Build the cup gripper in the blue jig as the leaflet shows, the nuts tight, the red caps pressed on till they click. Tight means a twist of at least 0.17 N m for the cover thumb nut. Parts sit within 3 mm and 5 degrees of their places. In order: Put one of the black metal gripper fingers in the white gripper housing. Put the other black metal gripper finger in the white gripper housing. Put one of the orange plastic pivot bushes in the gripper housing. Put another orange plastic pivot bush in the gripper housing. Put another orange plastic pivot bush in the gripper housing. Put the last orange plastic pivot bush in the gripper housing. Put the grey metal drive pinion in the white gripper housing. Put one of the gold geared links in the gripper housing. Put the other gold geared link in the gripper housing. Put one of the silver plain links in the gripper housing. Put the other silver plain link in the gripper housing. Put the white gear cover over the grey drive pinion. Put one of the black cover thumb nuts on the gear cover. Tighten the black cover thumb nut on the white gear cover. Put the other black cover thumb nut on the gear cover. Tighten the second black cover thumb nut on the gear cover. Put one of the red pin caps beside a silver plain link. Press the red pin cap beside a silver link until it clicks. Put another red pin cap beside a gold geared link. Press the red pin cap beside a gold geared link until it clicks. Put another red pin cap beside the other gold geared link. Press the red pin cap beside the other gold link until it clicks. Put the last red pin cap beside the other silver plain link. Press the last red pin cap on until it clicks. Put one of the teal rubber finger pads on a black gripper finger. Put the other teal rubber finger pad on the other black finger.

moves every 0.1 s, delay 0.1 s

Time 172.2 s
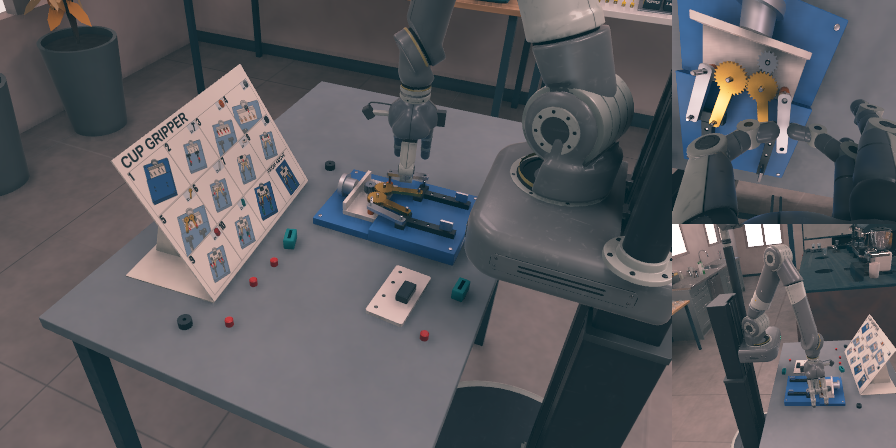C538 R540669513500600500519500598008t500482658i530595676m500514661r470596676e556511472

R500506500
R500508500
R500509500
hold
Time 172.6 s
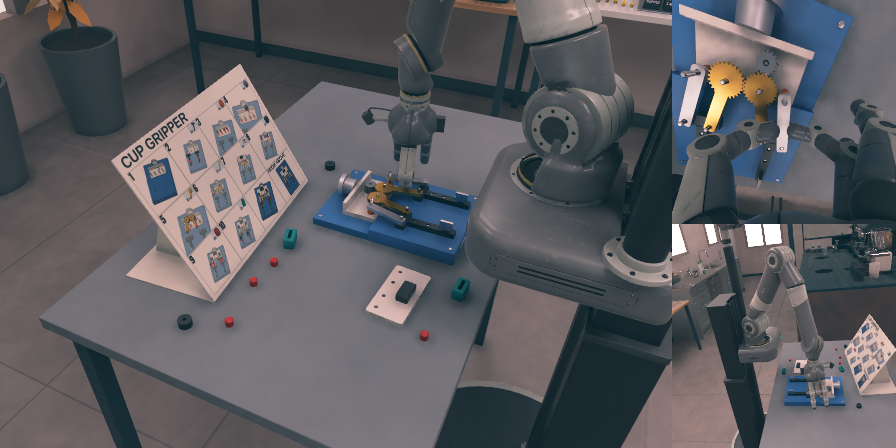C538 R540672513500600500519500598008t500482658i530595676m500514661r470596676e555512475

hold
hold
hold
R500501500t500506496i500499500m500491495r500499500
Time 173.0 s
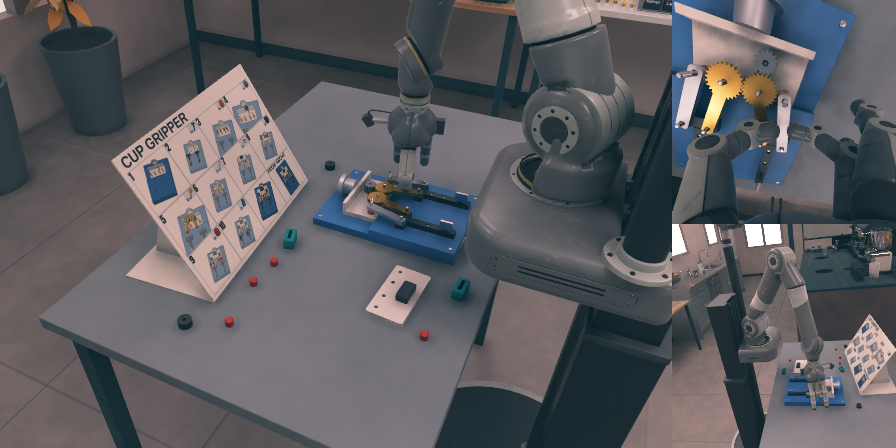C538 R540673513500600500519500598007t500483658i530595676m500514661r470596676e554513476

R500502500t500502499i500499500m500497499
Rt500499500i500501500m500501500r500501500
Rt500497500i500501500m500502500r500501500
Rt500496500m500504500
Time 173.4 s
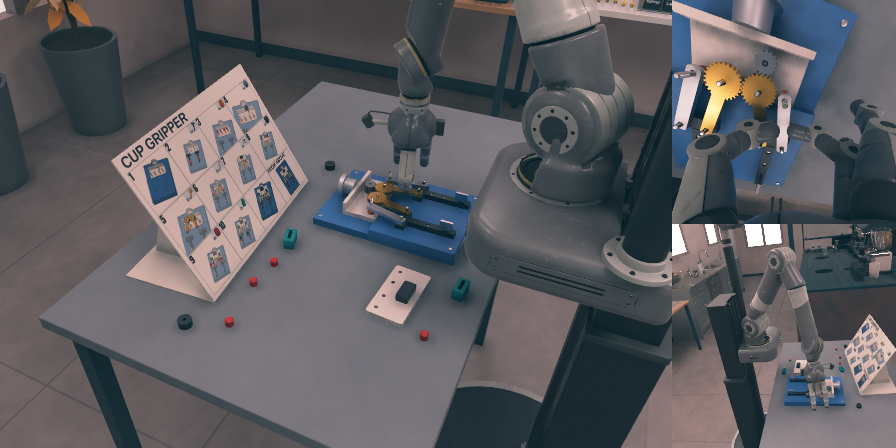C538 R540673513500600500519500598008t500482658i530596676m500514661r470596676e554513476

R500499500t500492500i500508496m500508500r500508496
R500495500t500491500i500517490m500510500r500517490
R500489499i500517490r500520487
R499484496500498500500t500496500i500516489r500516489
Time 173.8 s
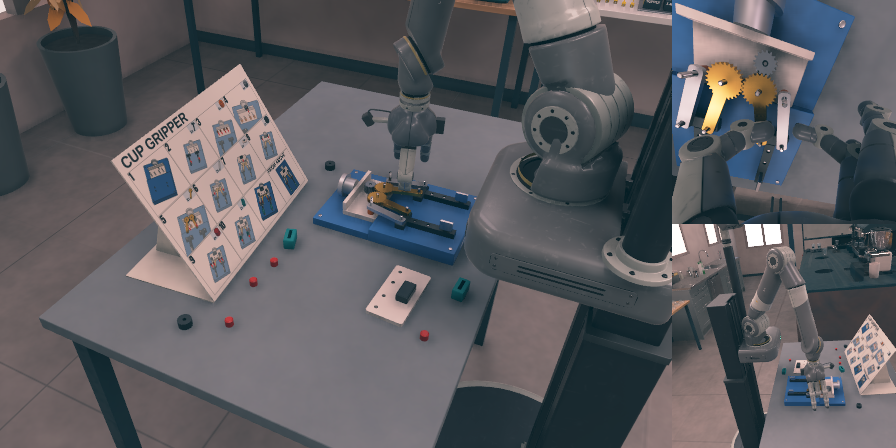C538 R540672513500600500519500598025t500474658i530607670m500523661r470607670e555513475

R496481492500495500500t500499500i500513490r500512491
R494485489500488500500i500510492r500508494
R492491487500480500500r500506496
R491495484500471499500i500503497
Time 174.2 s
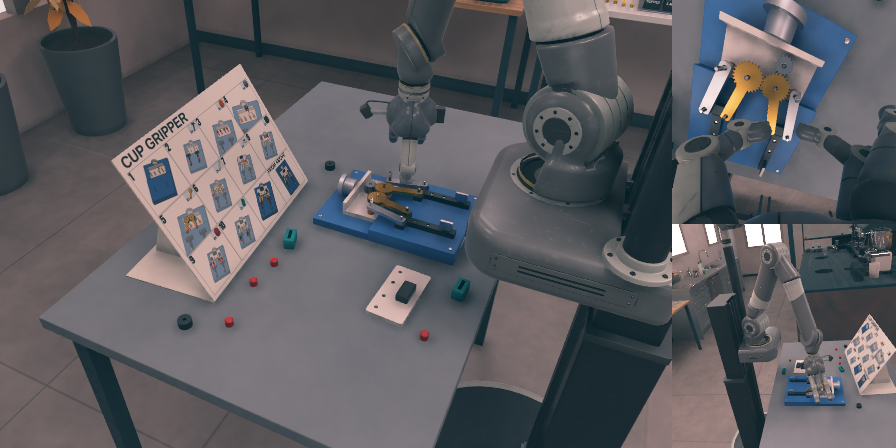C538 R538665509499600501505499600029t500472658i530622659m500525661r470622659e558508468

R490496480501465499500r500501499
R489497479501462500500i500501499
R489499479500460501500r500502498
R489500480500459501500i500501500
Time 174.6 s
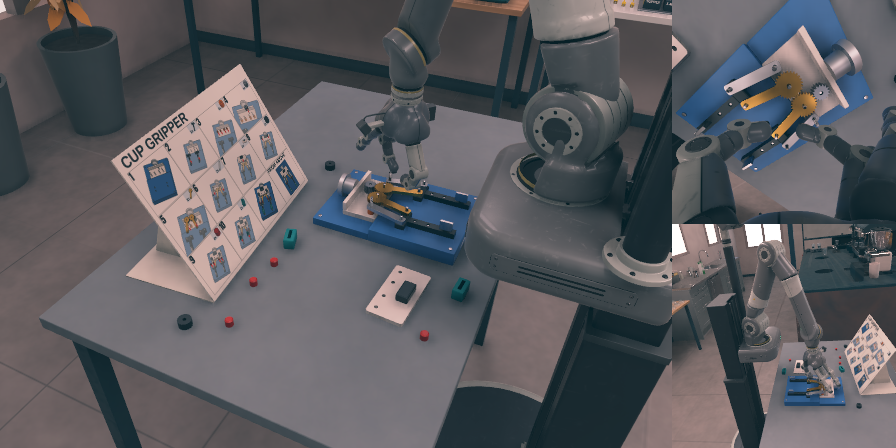C538 R534663500499600502452498588029t500472658i530624657m500525661r470622659e561506464

R490501481500459500500
R490501481500459501500
R491501482500459501500
R492501483500459501500
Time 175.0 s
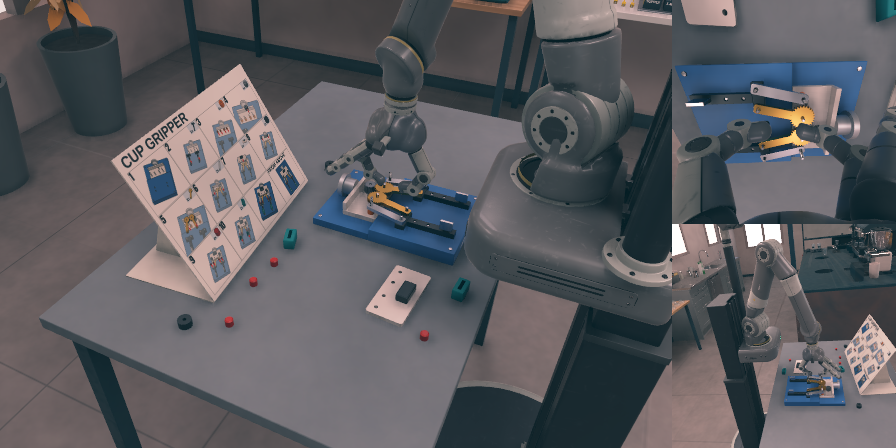C538 R529664491497600501406497534029t500472658i530625657m500525661r470623659e563505463

R491501483500459501500
R490502483500459501500
R491502483499460501500
R491502483499460501500
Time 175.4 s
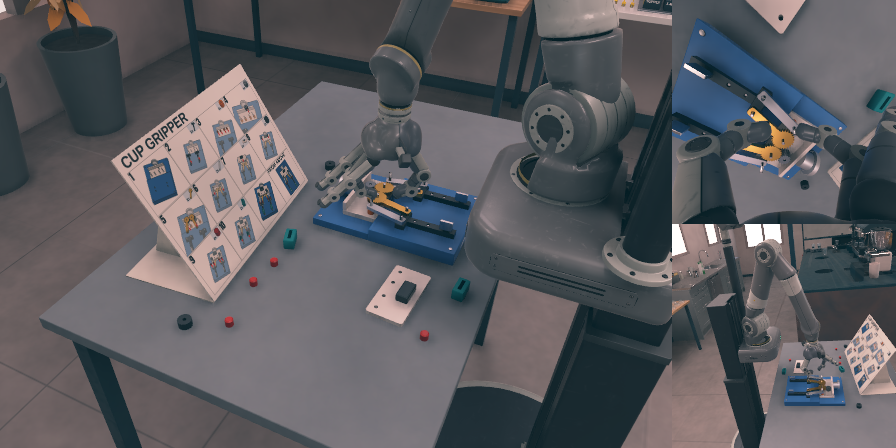C538 R526664484496600500402496479029t500472658i530625657m500525661r470623659e564505464

R491502483499459501500
R491503483499459501500
R491503484499459501500
R490502484498459501500
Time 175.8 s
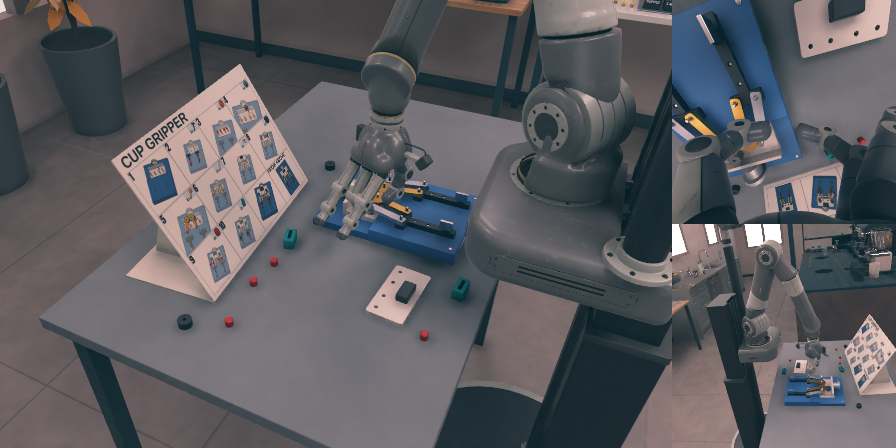C538 R521666475496600496441494420029t500472658i530625657m500525661r470623659e564507468

R490502483498459500500
R490503483499459500500
R490503482499459500500
R490503481499460500500
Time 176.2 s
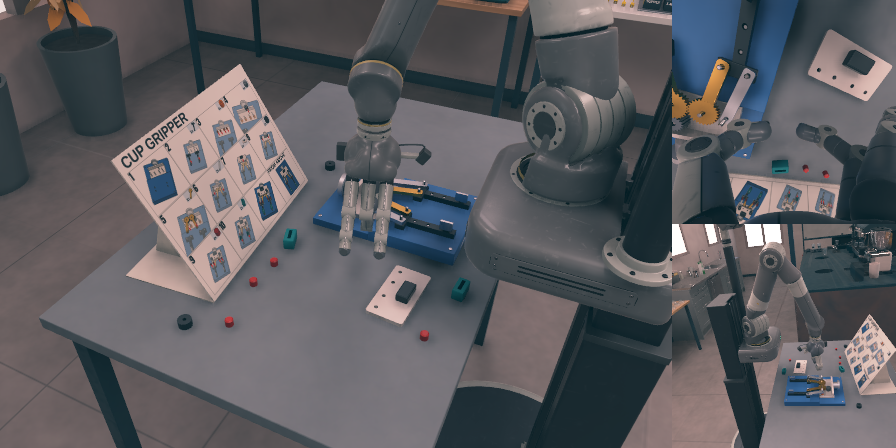C538 R518666468500600493493493401029t500472658i530625657m500525661r470623659e562509472

R489504480498460500500
R488504480498460500500
R488504479499460500500
R489504479500463500500e484511509
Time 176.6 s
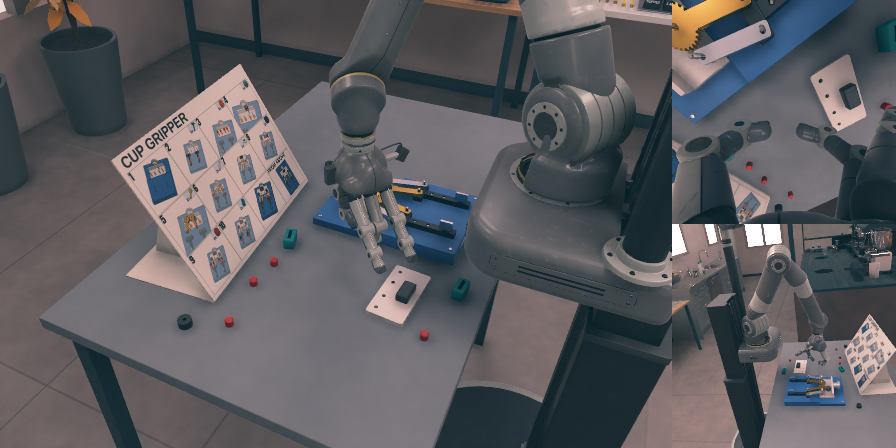C538 R513668459505600492553491416029t500472658i530625657m500525661r470623659e557512477

R490505480499467500500e483511508
R490506482499475500500e482510503
R491507484500483499500
R494508487500491500500
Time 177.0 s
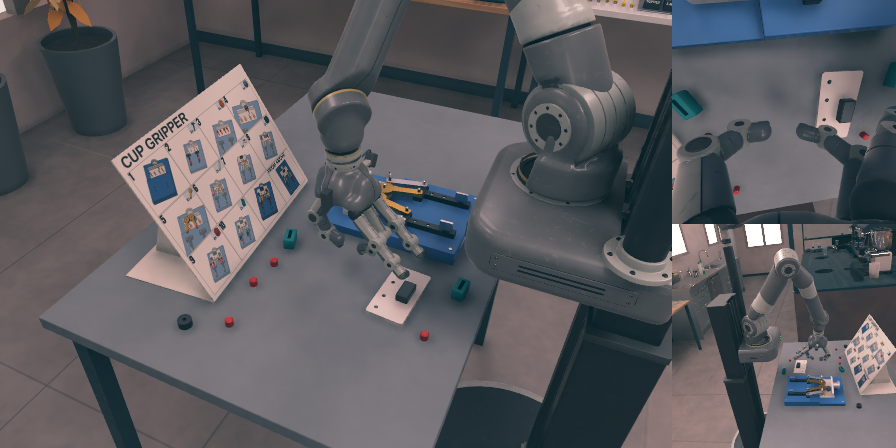C538 R509671451509599495585490448029t500472658i530625657m500525661r470623659e549517479

R496507493
R499504497500500500500
hold
R500500500
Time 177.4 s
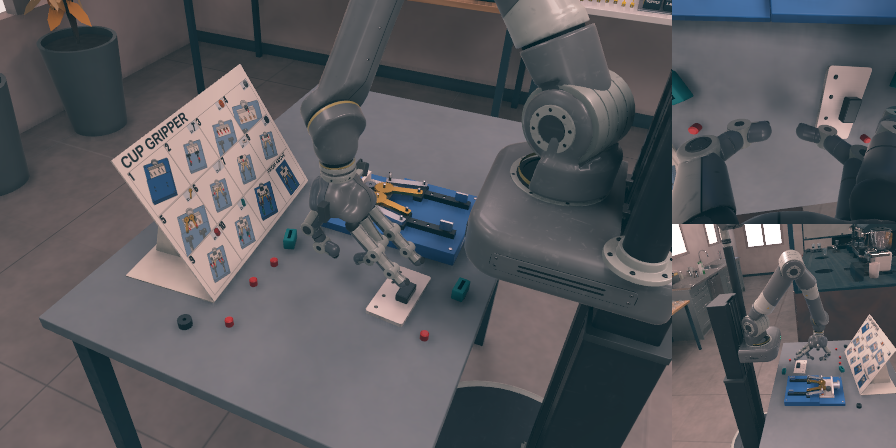C538 R507673448509599495587489453029t500472658i530625657m500525661r470623659e544520479

hold
B499500500
B491500500
R500500500 B476500500
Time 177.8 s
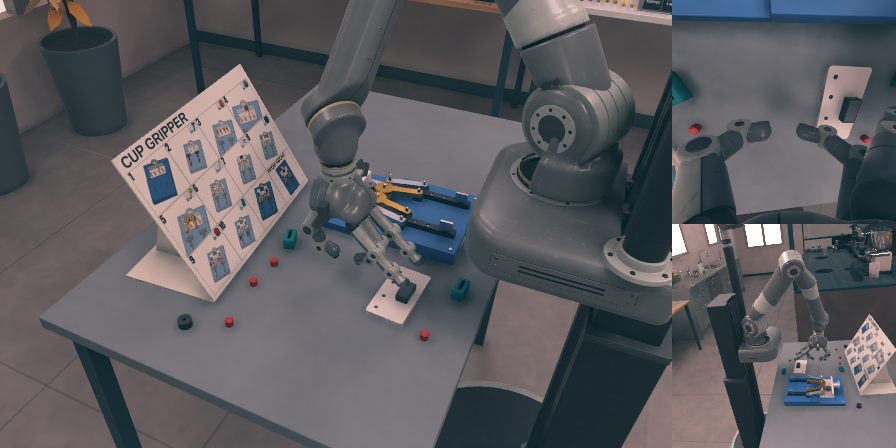C538 R508673448509599495587489452029t500472658i530625657m500525661r470623659e544520479

B462500500
B453500499
B450500499
B454500499
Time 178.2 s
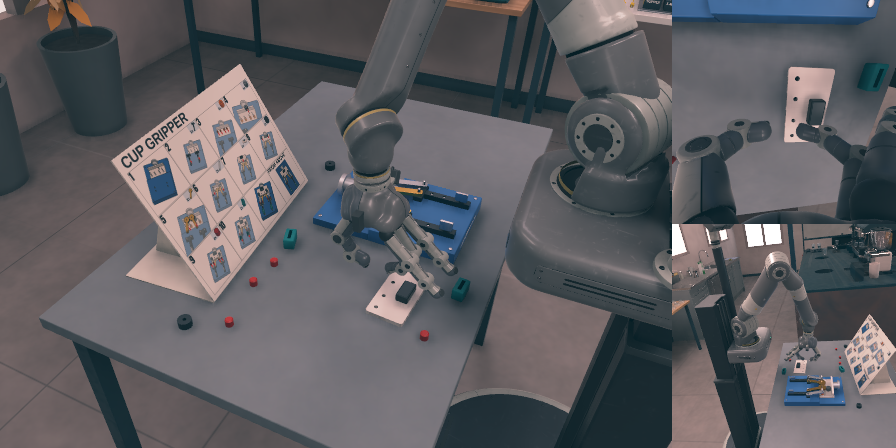C538 R524673441509599495587489452029t500472658i530625657m500525661r470623659e558520473

B465500500
B480500500
hold
hold
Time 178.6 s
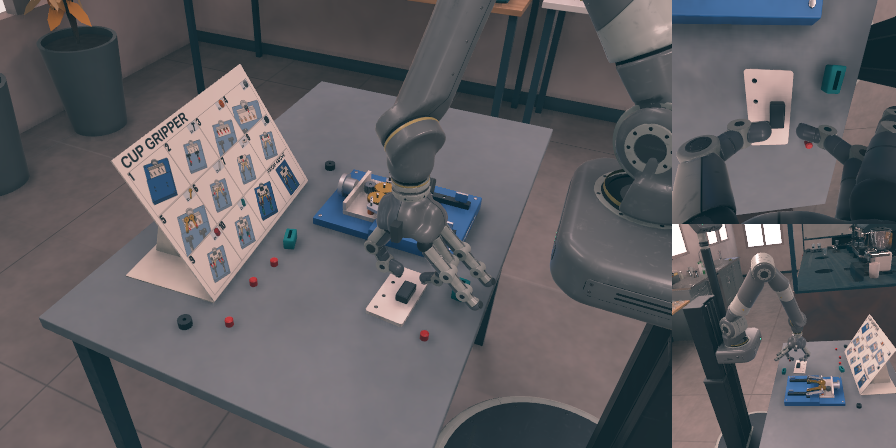C538 R536673435509599495587490452029t500472658i530625657m500525661r470623659e572520466

hold
hold
hold
hold
